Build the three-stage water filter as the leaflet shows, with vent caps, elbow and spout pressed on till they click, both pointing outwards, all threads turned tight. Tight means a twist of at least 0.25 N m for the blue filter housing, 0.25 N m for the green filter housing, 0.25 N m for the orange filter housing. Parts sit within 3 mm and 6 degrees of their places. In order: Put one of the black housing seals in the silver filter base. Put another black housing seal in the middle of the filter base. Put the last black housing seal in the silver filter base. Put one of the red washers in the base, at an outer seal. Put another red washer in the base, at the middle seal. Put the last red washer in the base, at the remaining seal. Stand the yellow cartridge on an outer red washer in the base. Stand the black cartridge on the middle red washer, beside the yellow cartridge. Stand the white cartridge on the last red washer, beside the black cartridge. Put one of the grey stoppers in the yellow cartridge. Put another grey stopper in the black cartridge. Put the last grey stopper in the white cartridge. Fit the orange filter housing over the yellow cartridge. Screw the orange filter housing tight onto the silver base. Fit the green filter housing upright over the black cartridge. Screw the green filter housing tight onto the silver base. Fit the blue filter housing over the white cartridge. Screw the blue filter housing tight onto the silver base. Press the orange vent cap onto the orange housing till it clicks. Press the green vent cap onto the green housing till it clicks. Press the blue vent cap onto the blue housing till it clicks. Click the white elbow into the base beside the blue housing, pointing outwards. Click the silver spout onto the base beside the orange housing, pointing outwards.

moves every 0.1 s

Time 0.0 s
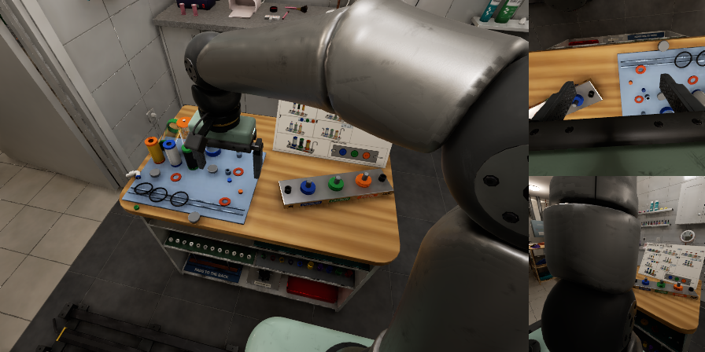C550 R483600336500600500403500522110e538518267

hold
B500504500
B500513500
B500525500
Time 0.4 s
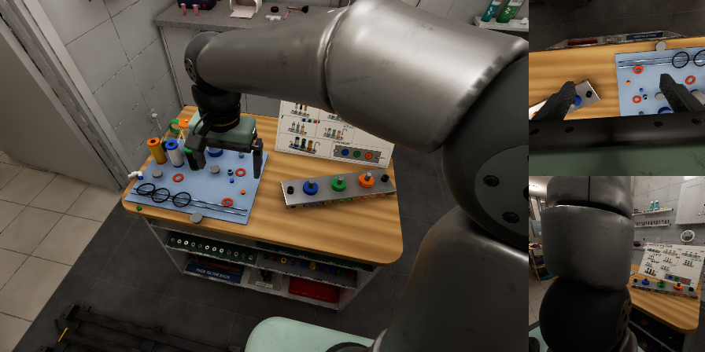C550 R483600336500600500403500522110e539518267

B500537500
B500547500
B500555500
B500560500
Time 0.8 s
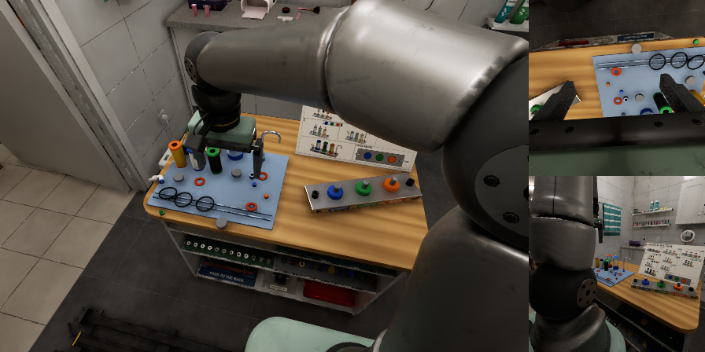C550 R483600336500600500403500522110e541518267

B500562500
B500562500
B500558500
B501552500
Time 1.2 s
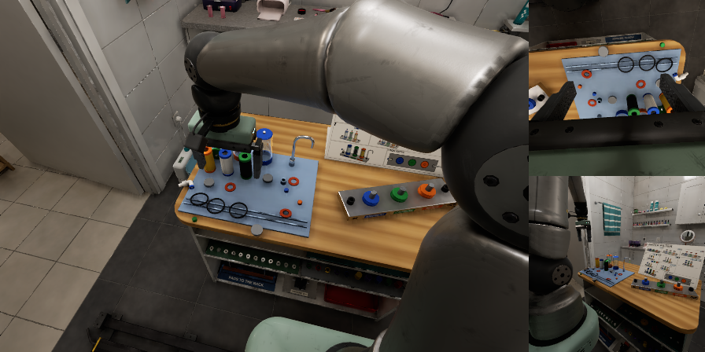C550 R484600336500600500403500522110e541518267

B501544500
B499535500
B499523500
B501511500
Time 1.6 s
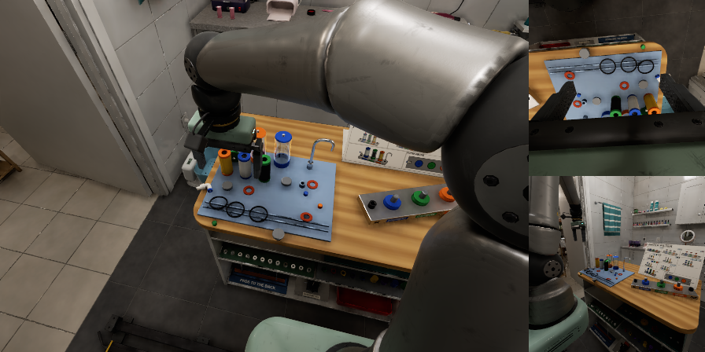C550 R484600336500600500403500522110e539518267

hold
hold
hold
hold
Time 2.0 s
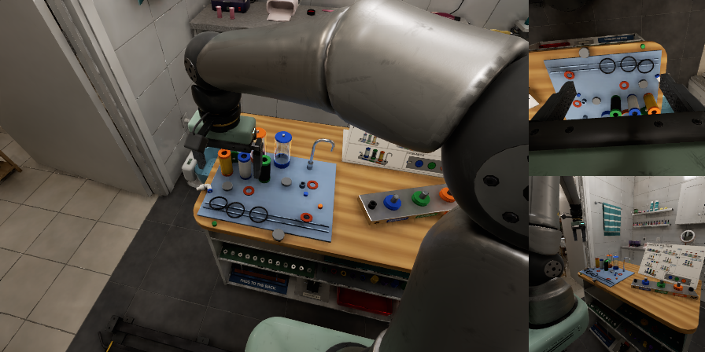C550 R484600336500600500403500522110e538518267

hold
R505520505500506500465
R509540511500513500500
R511546513500515500500
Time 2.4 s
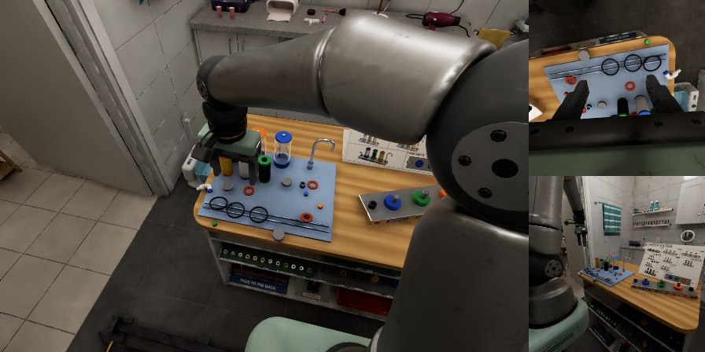C550 R486612339500600500406500534075e538520271

R511545511500515500500
R511545512500515500500
R510545513500515500500
R510545512501515500500
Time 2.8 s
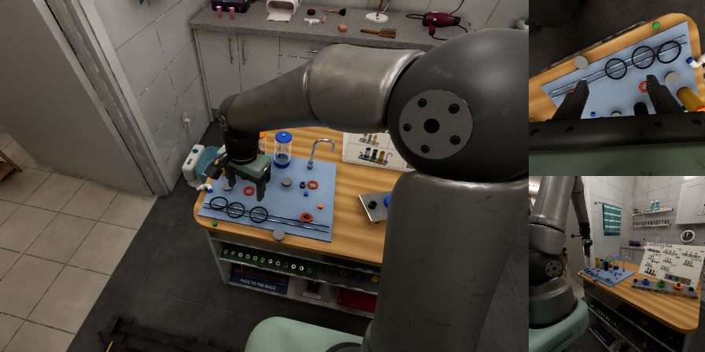C550 R491632344500600499417501555075e537524283

R511545511501515500500
R511545512501514500500
R510545512500514500500
R511545512500515500500
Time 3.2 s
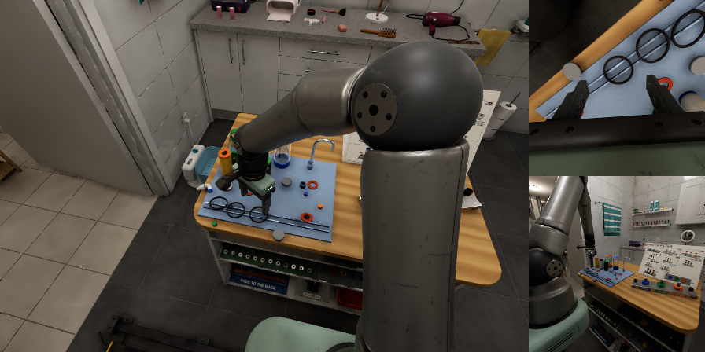C550 R496653350500600499432501573075e534531295

R510542511501514500500
R506525507501508500500
R502508502
hold
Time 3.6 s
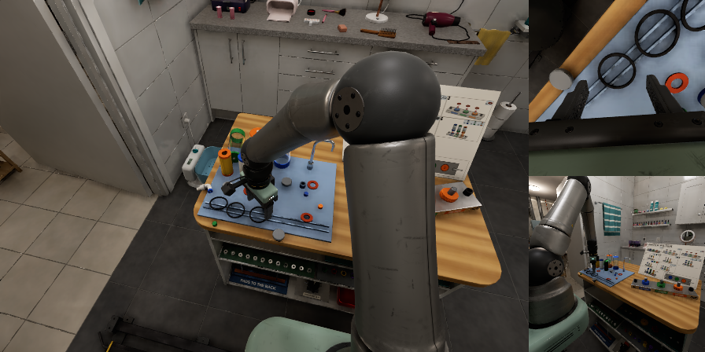C550 R498662352500600500439500580075e532536302

hold
R500511500500500501500
R500521499
R500521499
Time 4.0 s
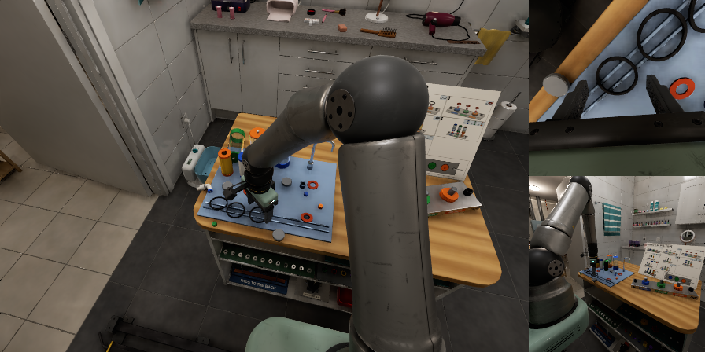C550 R498668352500600500439500580075e531538305

R500515499
R500508500
hold
R500500500
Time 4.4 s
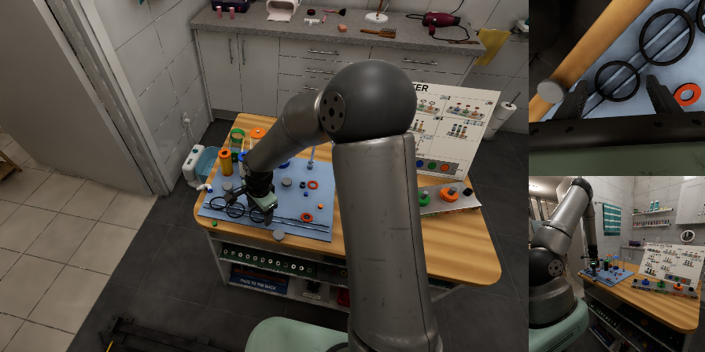C550 R498671352499600500439500580075e530540307

hold
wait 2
R500500500500500500478
hold
hold
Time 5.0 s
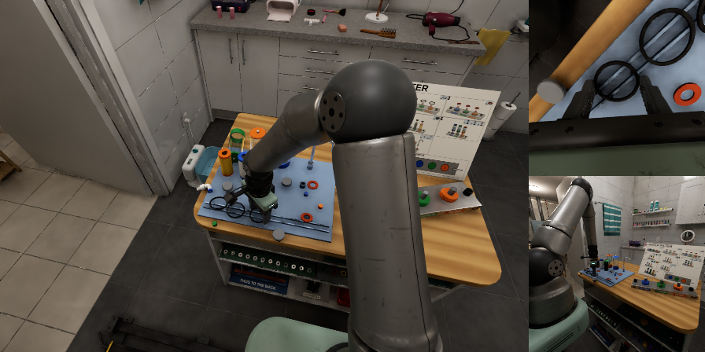C550 R498671352500600500439500580058e530540307

hold
R502488500500500500495e508494495
R506467501
R519460502
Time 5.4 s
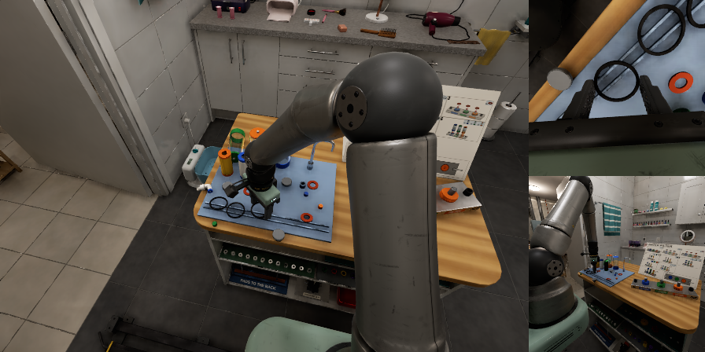C550 R500661353499600501439499579058e533537303

R535470503
R546484505
R551493505
R553497505
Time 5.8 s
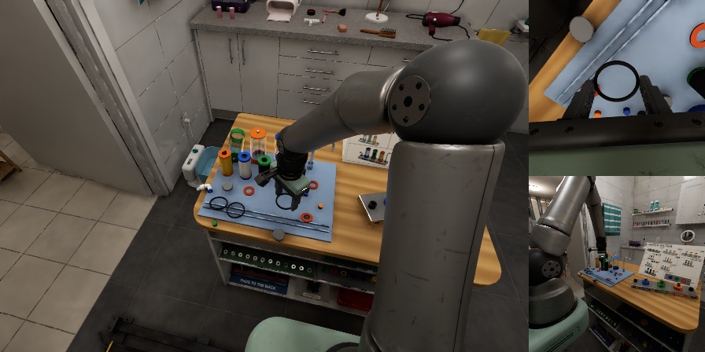C550 R521655354499600500439499579058e544531297

R554498505
R553498505
R553498505
R553498505
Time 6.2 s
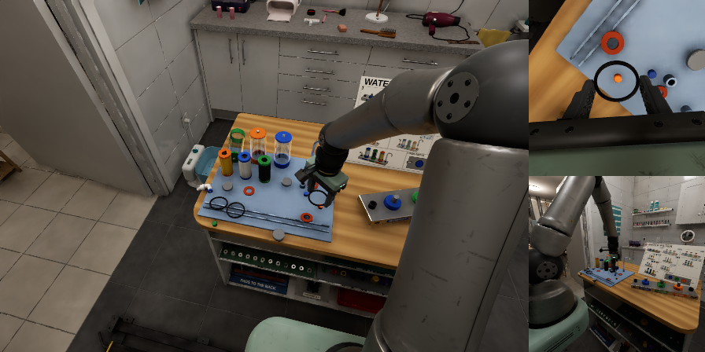C550 R545654356499600500439499580058e554530294

R553498506e526503498
R553498506
R553498505
R552498505
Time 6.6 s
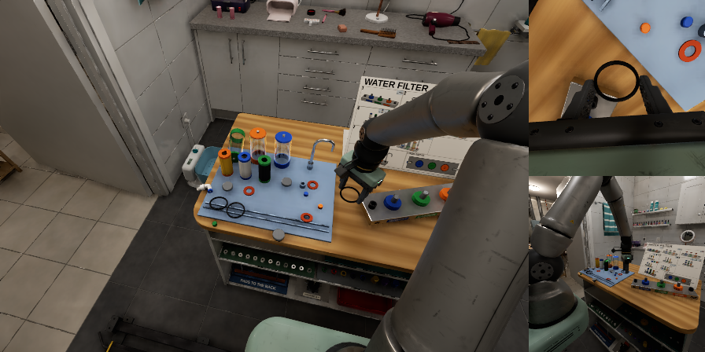C550 R569653359499600500439499579058e565532293

R552498505
R553498505
R553498506
R553498506
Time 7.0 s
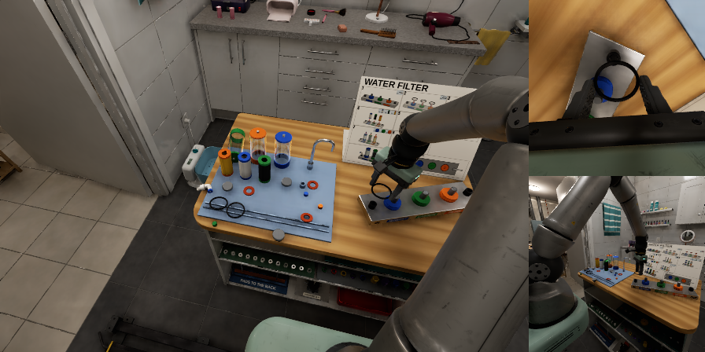C550 R593652361499600500439500580058e575535293

R553498505
R553498505e526514501
R553498505e527516501
R552498505
